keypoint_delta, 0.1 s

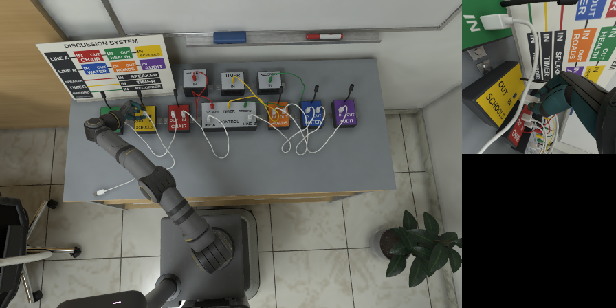R -314 1190 439, 68 74 3, 0 -3 100, 5, tips 14 27 105, 13 51 106, 5 37 55. Base. Camera 1280, 2 97 23, 100 -2 0

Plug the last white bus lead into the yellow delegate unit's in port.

R504512510503496501502498491t500507498i501492498m500500500 B500500500
